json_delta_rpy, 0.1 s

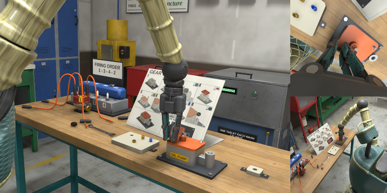R 621 -331 96, 0 1 -100, 45 -89 -1, 16. Camera -68 -945 447, 66 72 -23, 74 -67 3

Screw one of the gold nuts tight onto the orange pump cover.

{"arm": {"position": {"x": 0.0, "y": -0.2, "z": 4.8}, "rotation": {"roll": 0.0, "pitch": 0.0, "yaw": 3.0}}}
